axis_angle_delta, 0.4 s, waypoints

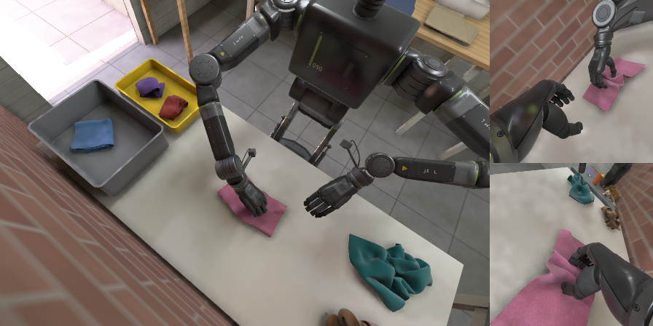R 465 31 20, 0 2 -100, 1 100 2, 45, tips 15 21 124, 21 80 126, 4 83 125, -13 82 121, -27 84 109. L 377 202 152, 22 -10 -97, -90 37 -25, 49, tips 15 -15 124, 21 -79 125, 4 -80 126, -13 -79 121, -27 -82 109. Base. Camera 719 106 892, -38 -20 -90, -60 80 7

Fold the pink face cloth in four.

right position: 0.0 -0.1 -0.3; rotation: 0.24 0.12 -0.96 0.9; gripper: 1.1; thumb: 0.1 1.7 -0.3; index: 0.0 -1.6 -0.3; middle: 0.0 -1.5 -0.2; ring: 0.0 -1.4 0.0; little: -0.1 -1.4 0.0
left position: 0.1 0.0 0.0; rotation: 0.03 0.01 1.00 0.5; gripper: 5.0; thumb: 0.0 -0.1 0.0; index: 0.0 0.1 0.0; middle: 0.0 0.0 0.0; ring: 0.0 0.2 0.0; little: 0.0 0.1 0.0
base: 0.0 0.0 0.0
